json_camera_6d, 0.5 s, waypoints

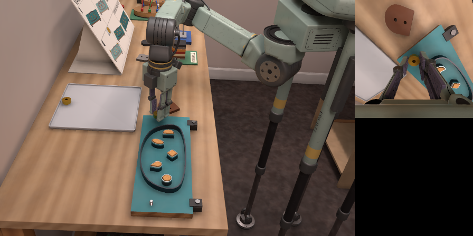R -56 -22 1070, -7 79 60, 77 43 -48, 26. Base. Camera 687, 6 -79 -60
{"arm": {"position": [-0.056, -0.022, 1.070], "rotation": [0.636, -0.433, 0.639, 0.769, 0.426, -0.477], "gripper": 0.026}, "base": [0.000, 0.000, 0.000]}

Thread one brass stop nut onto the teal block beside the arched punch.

{"arm": {"position": [-0.055, -0.020, 1.073], "rotation": [0.634, -0.409, 0.656, 0.770, 0.415, -0.485], "gripper": 0.018}, "base": [0.000, 0.000, 0.000]}
